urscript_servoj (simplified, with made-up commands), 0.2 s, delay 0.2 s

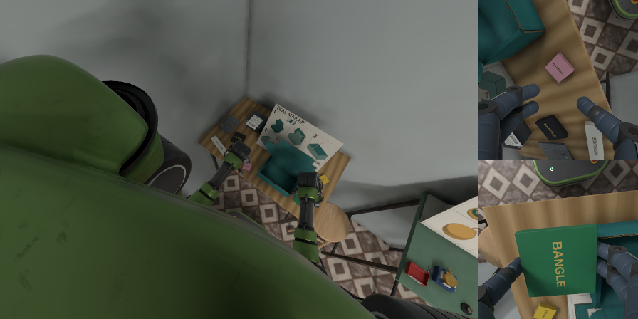R joints -20 -6 98 -36 -106 -69, 406 -170 108, 4 2 -100, 12 99 3, 79, tips 0 -47 145, 12 49 147, -12 49 147. L joints -4 -16 112 -19 -105 -34, 399 223 130, 40 -9 -91, -70 61 -37, 45, tips 0 31 145, 12 -31 147, -12 -31 147. Torso joints 791. Base. Camera 82 32 974, 35 22 -91, 53 -85 0
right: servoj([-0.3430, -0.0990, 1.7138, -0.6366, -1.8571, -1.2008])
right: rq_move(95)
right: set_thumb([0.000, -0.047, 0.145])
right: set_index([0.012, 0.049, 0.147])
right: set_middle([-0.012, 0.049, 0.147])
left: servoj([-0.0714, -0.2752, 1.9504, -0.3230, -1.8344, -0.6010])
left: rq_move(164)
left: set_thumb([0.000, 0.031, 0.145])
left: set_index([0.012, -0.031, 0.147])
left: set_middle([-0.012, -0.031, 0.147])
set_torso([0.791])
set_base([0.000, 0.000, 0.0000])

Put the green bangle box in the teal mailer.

right: servoj([-0.5547, 0.0702, 1.5824, -0.6102, -1.9147, -1.0500])
right: rq_move(124)
right: set_thumb([0.000, -0.034, 0.144])
right: set_index([0.012, 0.036, 0.147])
right: set_middle([-0.012, 0.036, 0.147])
left: servoj([-0.0709, -0.2764, 1.9517, -0.3227, -1.8342, -0.6003])
left: rq_move(166)
left: set_thumb([0.000, 0.031, 0.146])
left: set_index([0.012, -0.030, 0.147])
left: set_middle([-0.012, -0.030, 0.147])
set_base([0.000, 0.000, 0.0001])
